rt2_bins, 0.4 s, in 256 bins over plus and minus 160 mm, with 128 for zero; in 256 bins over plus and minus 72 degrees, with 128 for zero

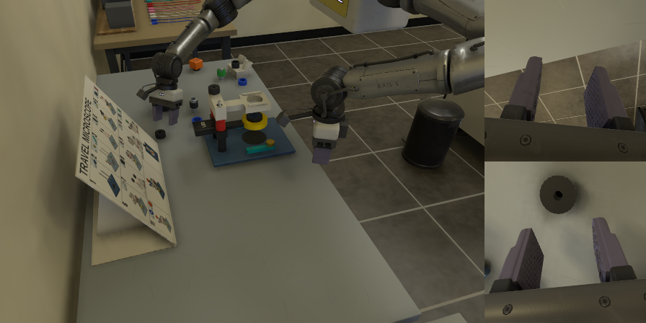R 621 -26 48, 19 23 -95, 76 -65 0, 50. L 280 410 159, 0 0 -100, -45 -89 0, 44. Base. Camera 645 1016 694, -21 -74 -64, -96 27 -1

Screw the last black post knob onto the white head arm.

0 131 131 122 128 128 128 119 128 128 128 128 128 128 137 128 128 128
